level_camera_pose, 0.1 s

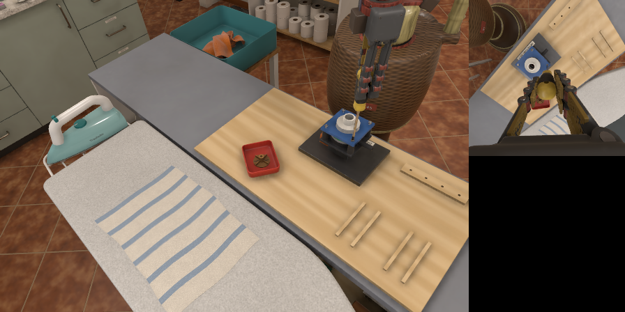R 224 459 577, 1 100 0, 4 0 -100, 31. Camera 747, -9 75 66, 99 12 0
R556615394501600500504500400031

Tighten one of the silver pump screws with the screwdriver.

R556615394501600499451500413022
